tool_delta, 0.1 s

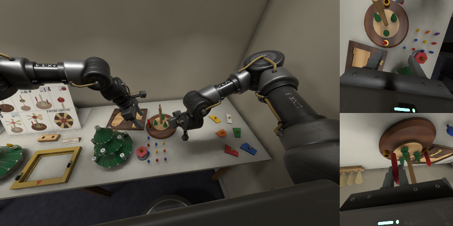R 13 502 412, -35 71 61, -87 0 -50, 13. L -152 455 371, 30 95 6, 8 3 -100, 68. Base. Camera 608, 0 74 68, 100 0 0

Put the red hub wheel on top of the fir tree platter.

R508500506500500500488 L493546494496489514500 B500500500
